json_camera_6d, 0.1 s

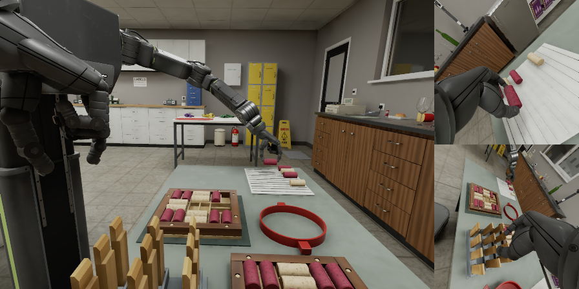R -140 13 210, -1 98 21, 64 -15 75, 15, tips 12 20 104, 13 60 105, 5 36 62, -9 34 55, -18 32 50. L 206 56 853, -2 98 21, -100 -3 7, 29, tips 13 -11 104, 13 -67 105, 5 -37 59, -8 -34 53, -18 -33 48. Base. Camera 301, 2 -98 -21
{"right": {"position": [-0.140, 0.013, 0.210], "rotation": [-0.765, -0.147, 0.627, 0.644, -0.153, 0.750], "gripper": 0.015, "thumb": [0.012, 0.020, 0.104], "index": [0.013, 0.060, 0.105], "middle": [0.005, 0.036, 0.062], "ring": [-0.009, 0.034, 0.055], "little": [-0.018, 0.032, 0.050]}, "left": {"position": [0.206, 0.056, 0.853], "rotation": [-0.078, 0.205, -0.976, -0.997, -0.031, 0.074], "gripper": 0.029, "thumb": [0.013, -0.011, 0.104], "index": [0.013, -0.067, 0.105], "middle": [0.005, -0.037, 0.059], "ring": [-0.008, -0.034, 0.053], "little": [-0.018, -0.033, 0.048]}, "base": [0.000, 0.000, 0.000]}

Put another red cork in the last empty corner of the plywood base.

{"right": {"position": [-0.140, 0.013, 0.210], "rotation": [-0.765, -0.148, 0.627, 0.644, -0.154, 0.750], "gripper": 0.015, "thumb": [0.013, 0.020, 0.104], "index": [0.013, 0.060, 0.105], "middle": [0.005, 0.036, 0.062], "ring": [-0.009, 0.034, 0.055], "little": [-0.017, 0.033, 0.049]}, "left": {"position": [0.177, 0.048, 0.810], "rotation": [-0.342, 0.189, -0.920, -0.940, -0.086, 0.332], "gripper": 0.014, "thumb": [0.014, -0.027, 0.102], "index": [0.014, -0.051, 0.103], "middle": [0.005, -0.037, 0.057], "ring": [-0.008, -0.034, 0.051], "little": [-0.017, -0.033, 0.046]}, "base": [0.000, 0.000, 0.000]}
